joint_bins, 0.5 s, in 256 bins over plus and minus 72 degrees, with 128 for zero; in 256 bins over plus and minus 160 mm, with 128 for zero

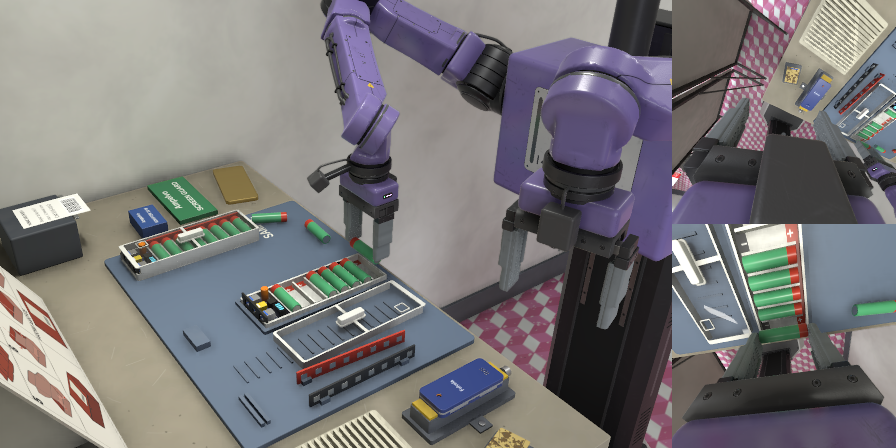R joints 133 48 47 125 86 81 41, 408 -181 869, 0 0 -100, -4 -100 0, 65. L joints 145 38 47 85 -14 -112 84, 522 256 1067, 0 0 -100, 27 -96 0, 94. Torso joints 647. Base. Camera 1071 599 1505, -52 -68 -51, -79 61 0

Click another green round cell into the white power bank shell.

126 127 127 128 126 126 130 149 128 128 128 128 128 128 128 255 128 128 128 128
